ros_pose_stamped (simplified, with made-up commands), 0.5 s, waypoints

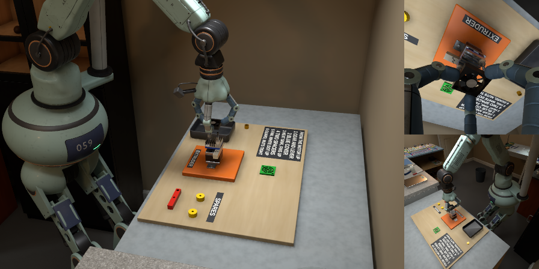R 457 137 142, -1 3 -100, -40 91 4, 40, tips 0 -26 133, 26 13 134, -26 12 134. Base. Camera 1110 -698 717, -56 67 -49, 78 63 -3
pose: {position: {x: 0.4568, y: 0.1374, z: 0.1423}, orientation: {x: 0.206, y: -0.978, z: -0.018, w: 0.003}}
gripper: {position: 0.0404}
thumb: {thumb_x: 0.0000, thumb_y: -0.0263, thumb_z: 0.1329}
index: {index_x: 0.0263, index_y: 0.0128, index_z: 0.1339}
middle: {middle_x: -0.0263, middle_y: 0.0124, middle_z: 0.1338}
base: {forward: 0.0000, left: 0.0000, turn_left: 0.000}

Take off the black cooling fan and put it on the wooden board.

pose: {position: {x: 0.4658, y: 0.1329, z: 0.1543}, orientation: {x: 0.206, y: -0.978, z: -0.018, w: 0.003}}
gripper: {position: 0.0254}
thumb: {thumb_x: 0.0000, thumb_y: -0.0207, thumb_z: 0.1301}
index: {index_x: 0.0093, index_y: 0.0079, index_z: 0.1259}
middle: {middle_x: -0.0093, middle_y: 0.0084, middle_z: 0.1258}
base: {forward: -0.0004, left: 0.0002, turn_left: 0.000}
